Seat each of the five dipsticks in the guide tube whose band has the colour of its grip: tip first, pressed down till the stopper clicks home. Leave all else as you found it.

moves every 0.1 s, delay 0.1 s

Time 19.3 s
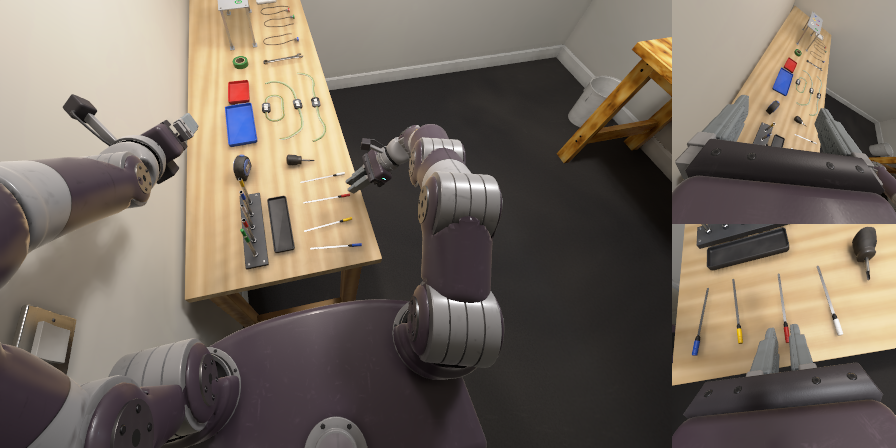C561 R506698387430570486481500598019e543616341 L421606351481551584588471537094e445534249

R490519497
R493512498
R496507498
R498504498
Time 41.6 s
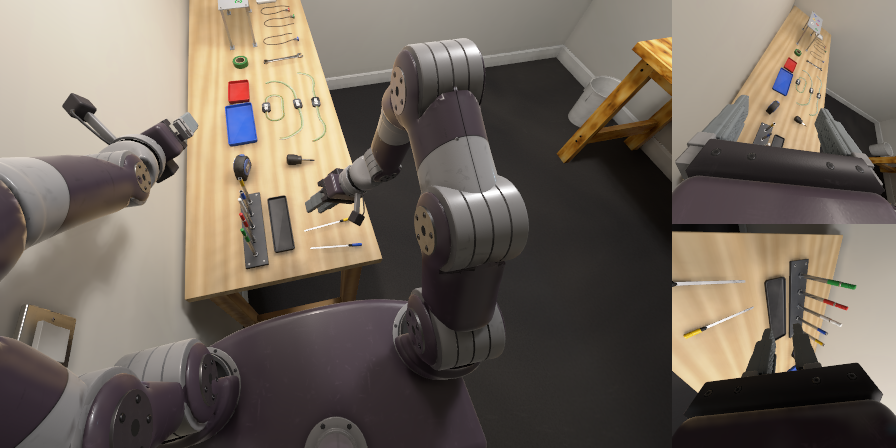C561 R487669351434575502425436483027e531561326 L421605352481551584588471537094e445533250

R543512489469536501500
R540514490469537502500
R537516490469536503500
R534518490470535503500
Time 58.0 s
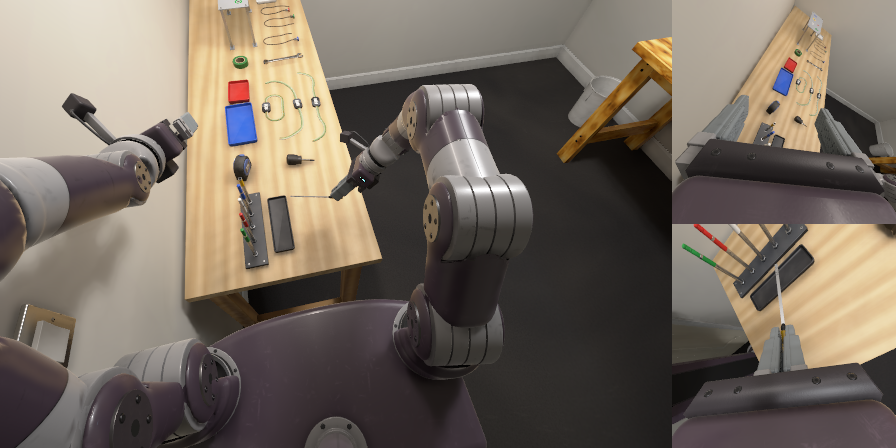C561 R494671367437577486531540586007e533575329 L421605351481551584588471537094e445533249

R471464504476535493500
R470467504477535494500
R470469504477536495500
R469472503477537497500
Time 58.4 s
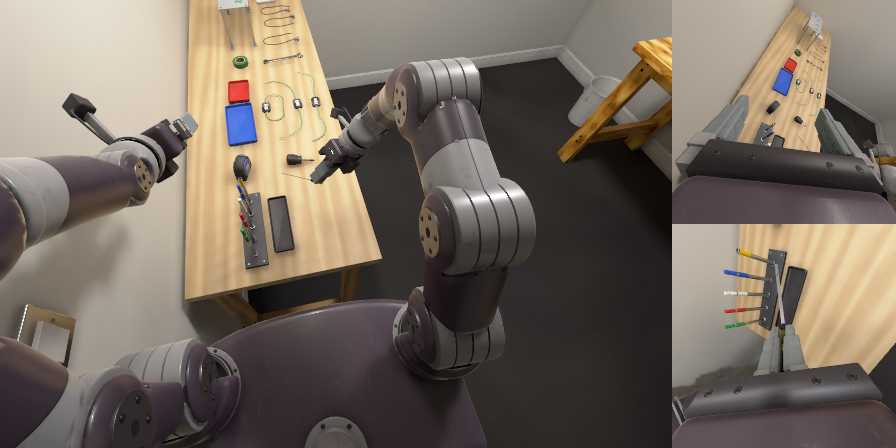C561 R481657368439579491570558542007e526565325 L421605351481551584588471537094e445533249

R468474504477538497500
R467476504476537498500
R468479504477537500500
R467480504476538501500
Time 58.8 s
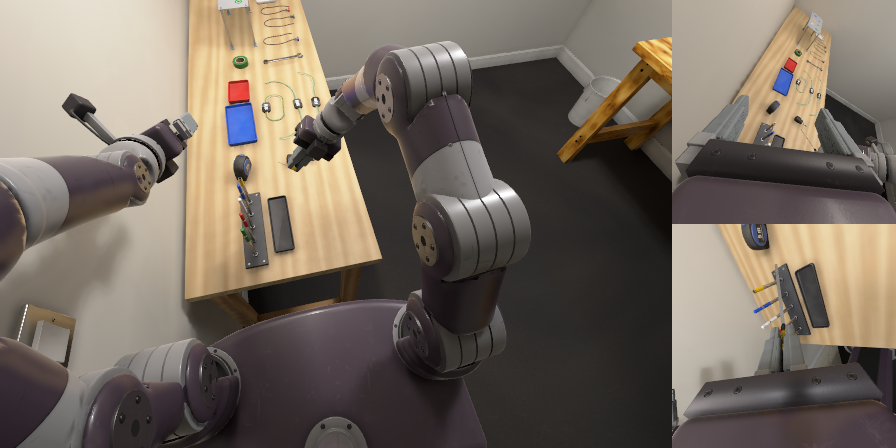C561 R468647370439579497578560480007e520559321 L421605351481551584588471537094e445533250

R467482504476537502500
R466483504476537503500
R466485504476537504500
R467487504475537505500
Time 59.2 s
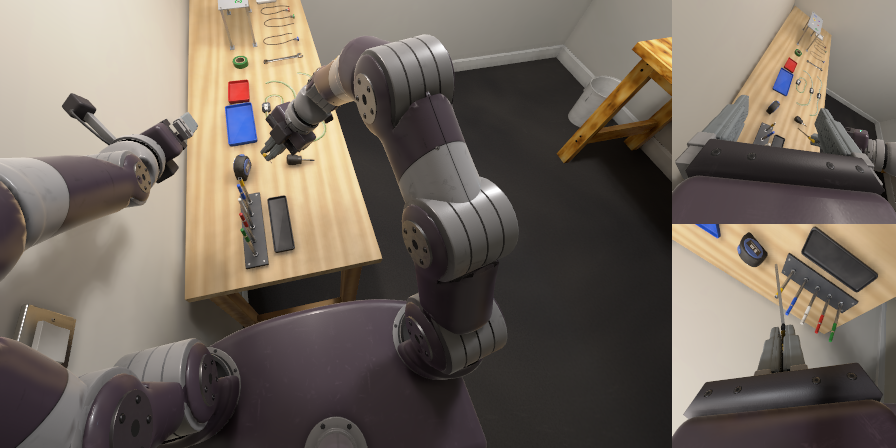C561 R453641372437577503550544425007e514558319 L421605351481551584588471537094e445533249

R467489504475536506500
R470492504476533506500
R475495503479528506500
R479497502483523506500
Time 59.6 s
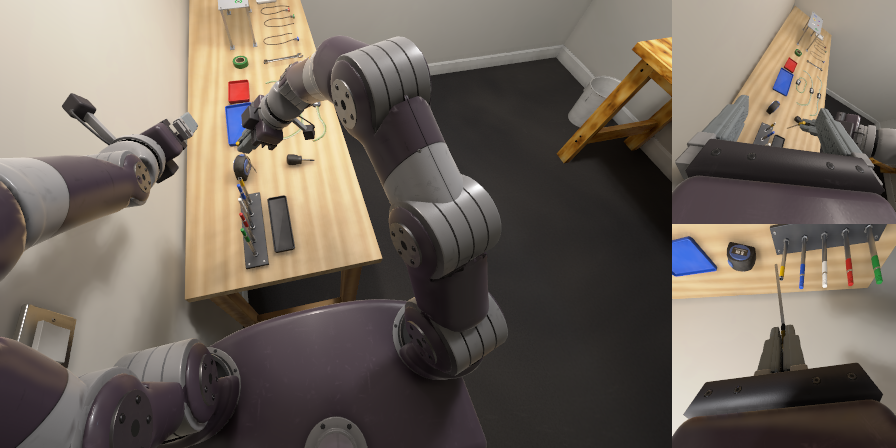C561 R440638374434574508505514401007e508559319 L421605351481551584588471537094e445533249

R484499502487517505500
R488501501492510503500
R492501501497504502500
R496501500499502501500
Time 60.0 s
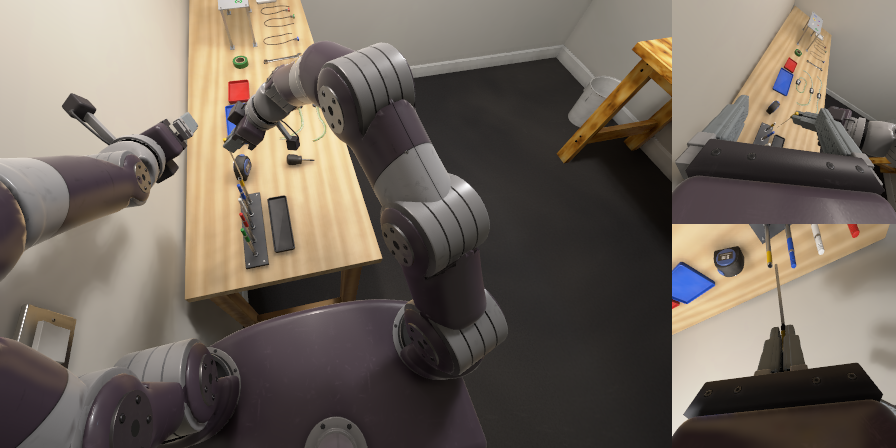C561 R435638375432572509488501401007e505561320 L421605351481551584588471537094e445533249

R499500499
hold
hold
hold
hold
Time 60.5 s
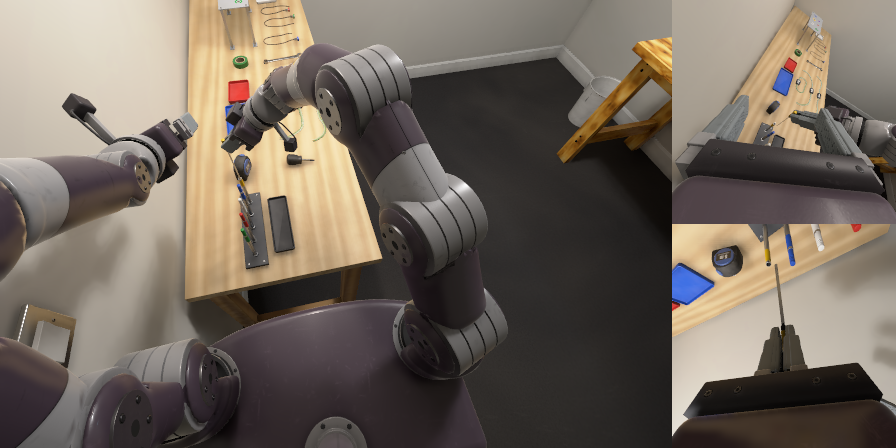C561 R434638375431572510487501401007e505561320 L421605351481551584588471537094e445533249

R502499499
hold
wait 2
R501500504
R500502509
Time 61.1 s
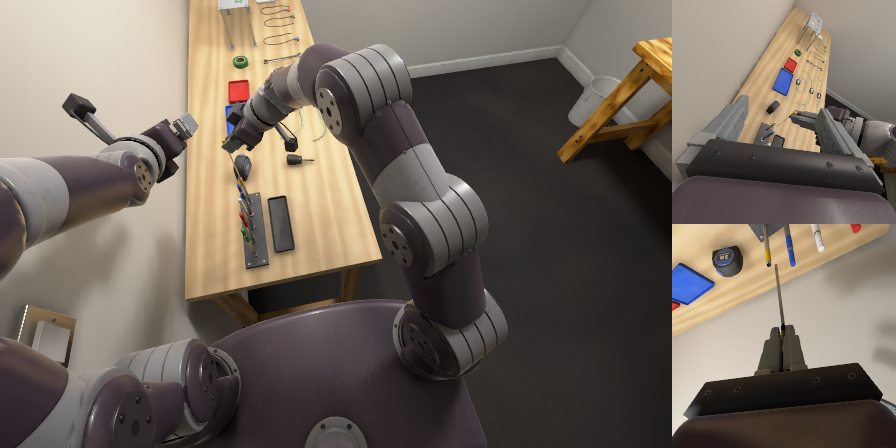C561 R434638375431572510487501401007e505561321 L421605351481551584588471537094e445533249

R499504509
R498505505
R497504503500500500500
R496504501
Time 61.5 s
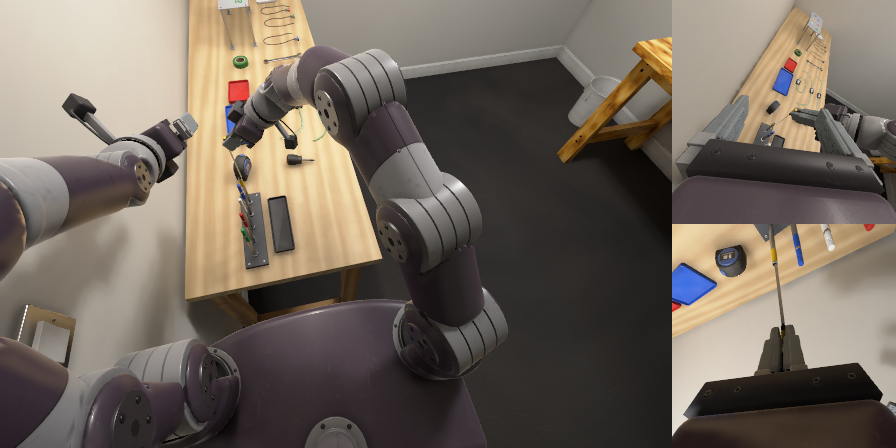C561 R433640379432572509487500401007e504565323 L421605351481551584588471537094e445533249

R496504500
R496505500
R498507500
R501511499
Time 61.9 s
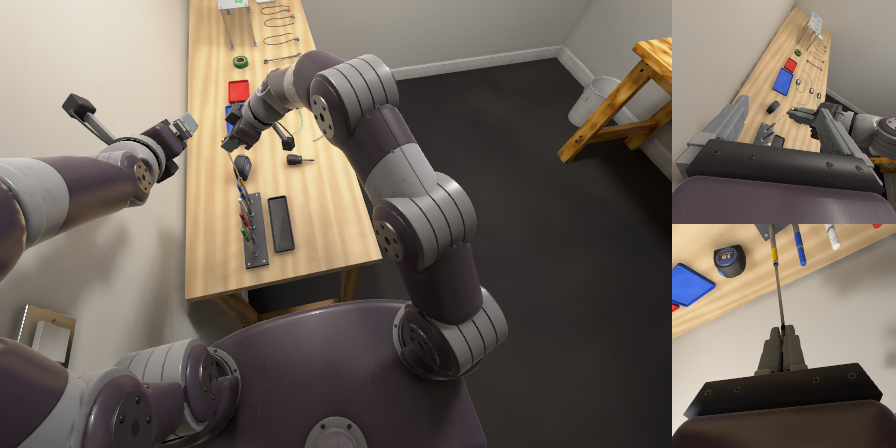C561 R431643379432572509487500401007e503567324 L421605351481551584588471537094e445533249

R503520498
R503529498
R503536499
R502538499
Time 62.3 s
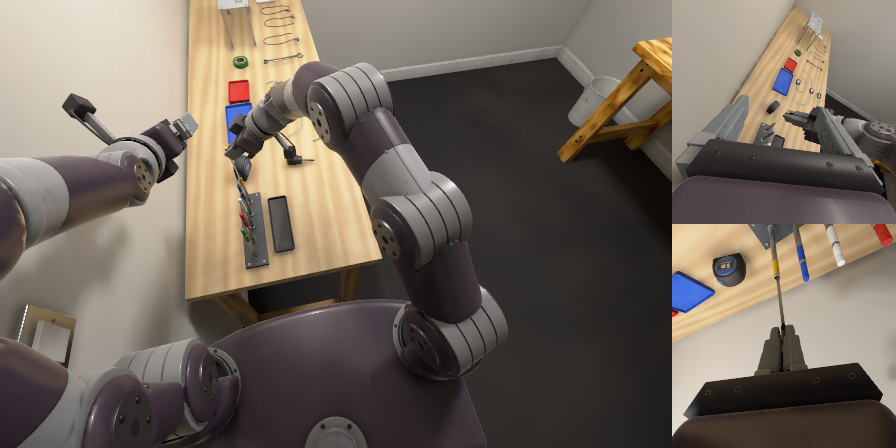C561 R432653379432572509487500401007e501573327 L421605351481551584588471537094e445533249

R502537498
R501531499
R501523499
R501517499
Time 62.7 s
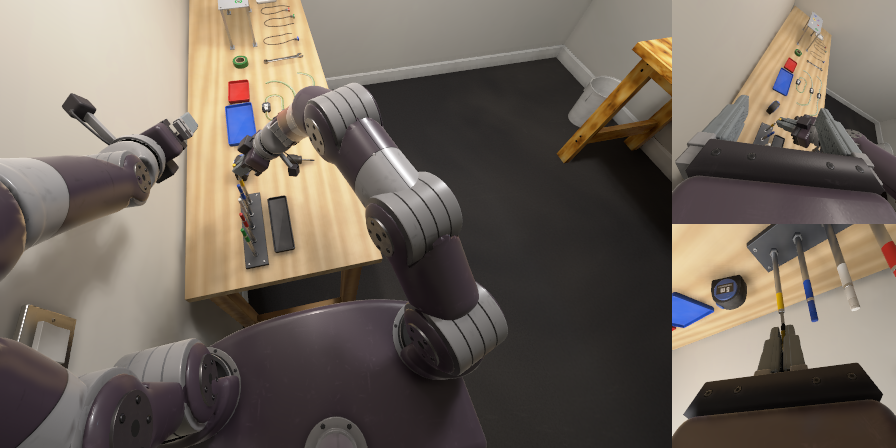C561 R432667379431572509487500401007e500582330 L421605351481551584588471537094e445533249

R501514499
R501514499
R501510499
R501512499
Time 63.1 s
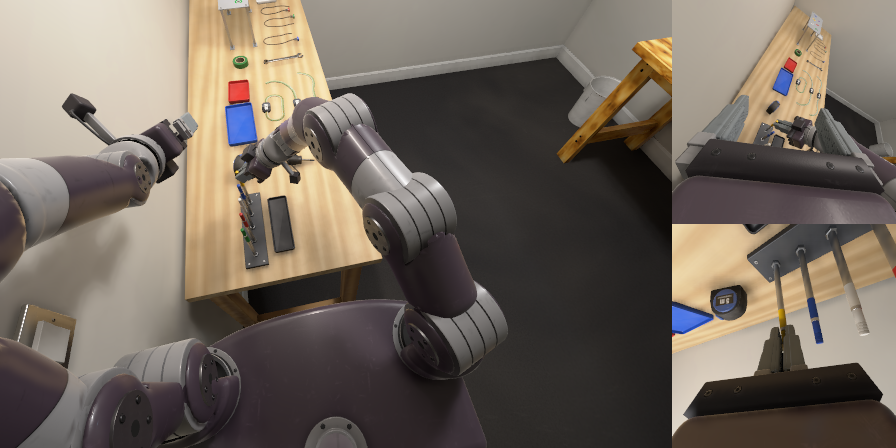C561 R432672380431571510487501401008e499585331 L421605352481551584588471537094e444533250

R501511499
hold
hold
R501507498499500497510
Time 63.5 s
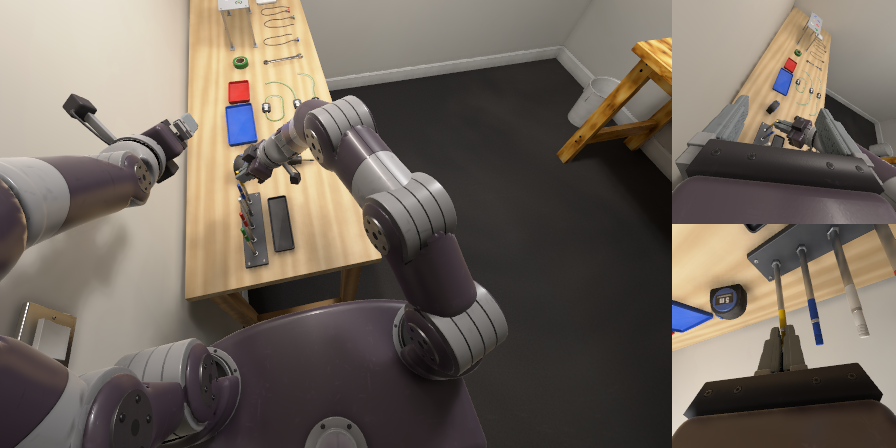C561 R432672380430570510487501401007e499586332 L421605352481551584588471537094e444533251

R501503498499500497519
R500501499
R501495499
R505494497
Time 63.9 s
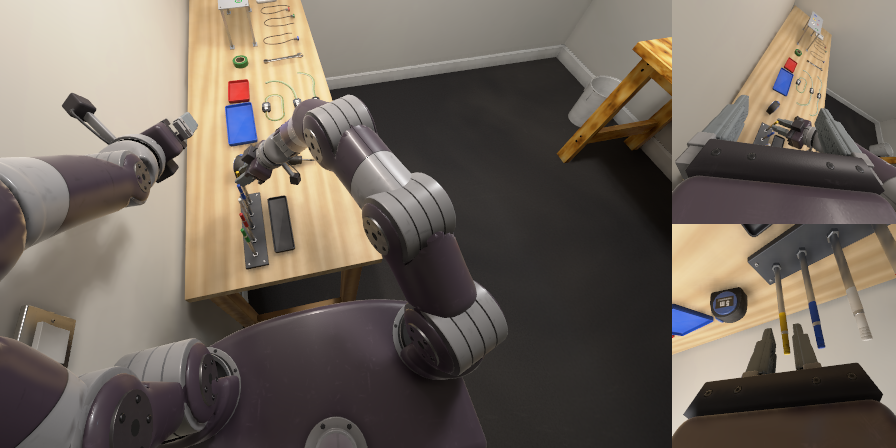C561 R432673379432572509487500401026e499585330 L421605351481551584588471537094e445533249

R508491498500500500500
R513485498
R519480497
R524473497
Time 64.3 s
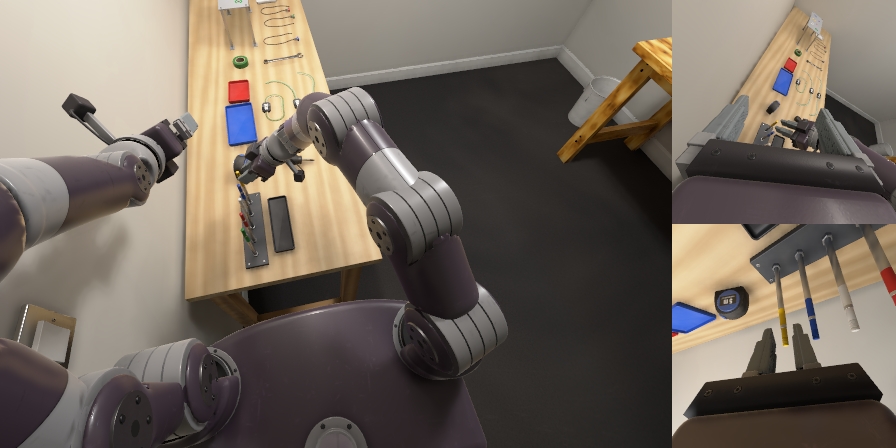C561 R437667378432572509487500401026e502579329 L421605351481551584588471537094e445533249

R527469496500500500511
R528467496
R527468495499500500518
R524470496499499500500
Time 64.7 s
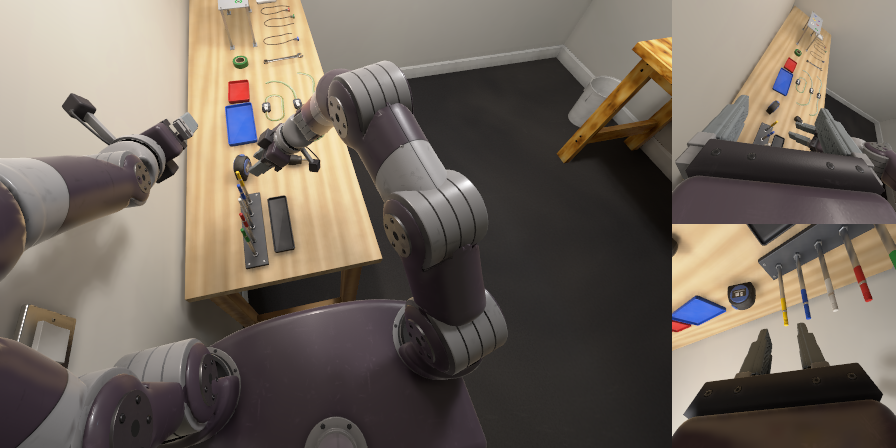C561 R448655377431572510486501401055e510567326 L421605351481551584588471537094e445533249

R520474497500499500505
R515478497
R512482498
R507487498
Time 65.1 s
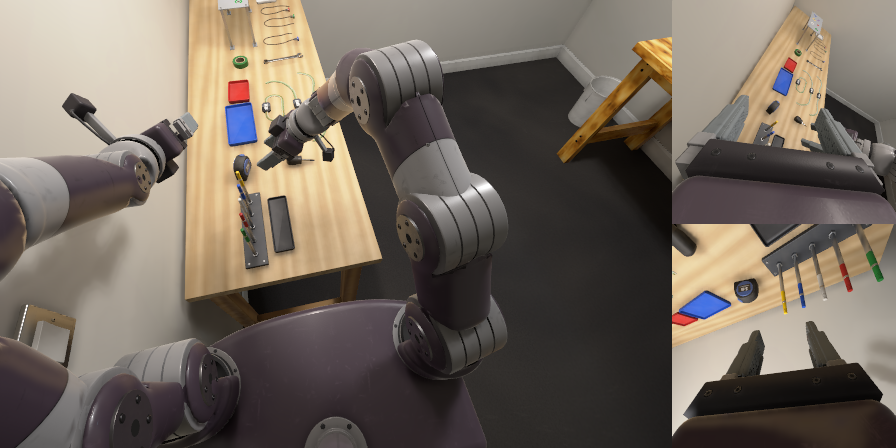C561 R455645376431572510487501401060e515560322 L421605351481551584588471537094e445533249

R505492499
hold
hold
hold
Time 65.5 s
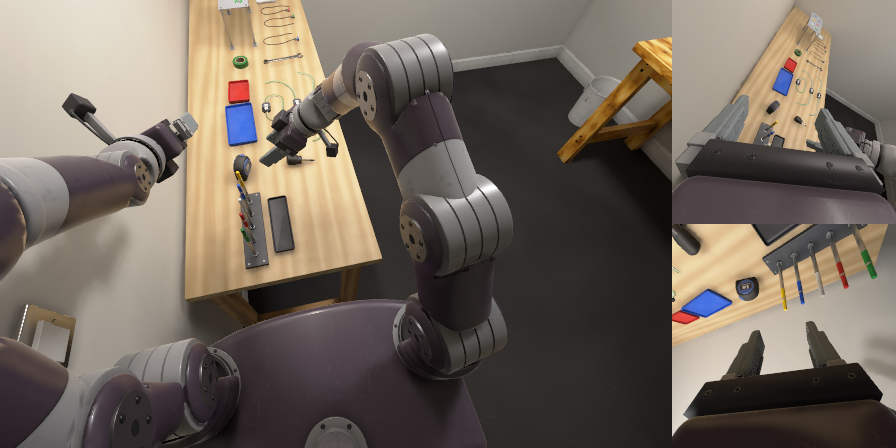C561 R456644376431572509487500401060e516559322 L421605351481551584588471537094e445533249

hold
hold
R500499498
hold
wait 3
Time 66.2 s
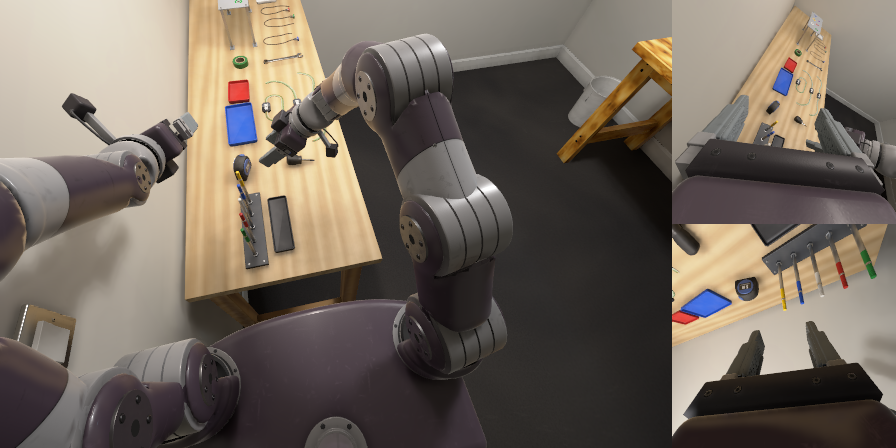C561 R456644376431572509487500401060e516559322 L421605351481551584588471537094e445533249

hold
hold
hold
hold
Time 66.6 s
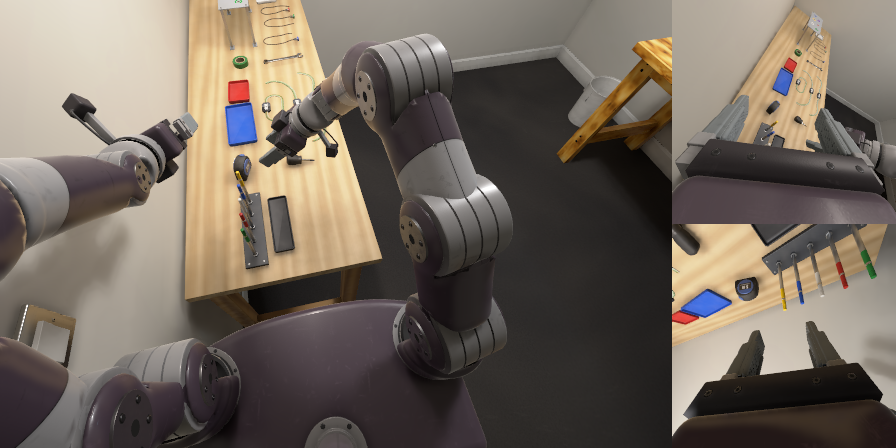C561 R456644376431572509487500401060e516559322 L421605351481551584588471537094e445533249

hold
hold
hold
hold
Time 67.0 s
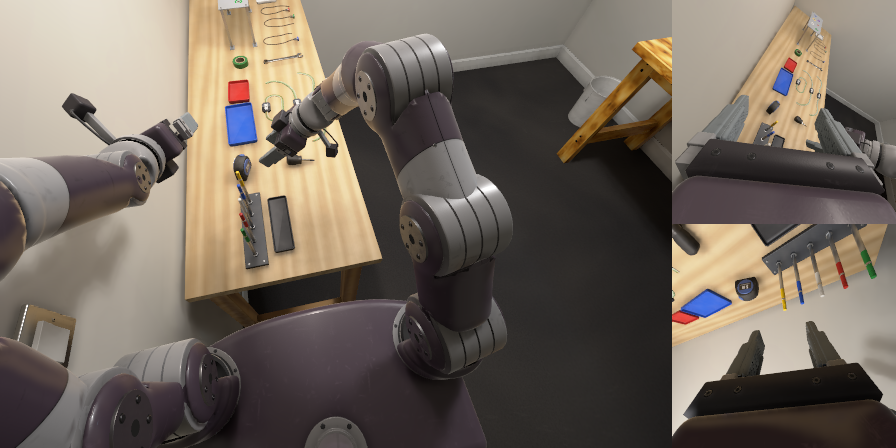C561 R456644376431572509487500401060e516559322 L421605351481551584588471537094e445533249

done
